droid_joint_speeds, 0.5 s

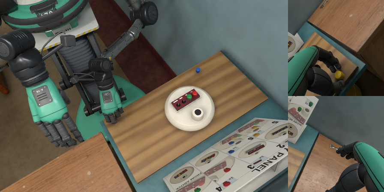R joints 79 23 -60 105 -134 104 -117, 501 -20 341, 0 0 -100, 100 0 0, 96, tips 15 -12 123, 21 106 124, 4 106 125, -13 107 122, -28 104 102. L joints 8 27 -43 122 0 -76 40, 377 52 38, 0 0 -100, -98 21 0, 25, tips 15 -27 125, 23 -67 125, 6 -66 125, -10 -40 66, -21 -39 60. Torso joints 320. Base. Camera 805 133 863, -48 7 -88, 38 92 -13

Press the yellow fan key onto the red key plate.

[0.00, 0.00, 0.00, 0.00, 0.00, 0.00, 0.00, 0.00, 0.000, 0.000, 0.000, 0.000, 0.000, 0.000, 0.000, 0.000, 0.000, 0.000, 0.000, 0.000, 0.000, 0.000, 0.000, 0.00, 0.00, 0.00, -0.01, -0.01, 0.01, 0.00, 1.00, 0.004, -0.034, -0.010, -0.002, 0.015, -0.003, -0.002, 0.018, -0.005, 0.000, 0.000, -0.003, 0.000, 0.000, -0.004, 0.000, 0.000, 0.000, 0.000]
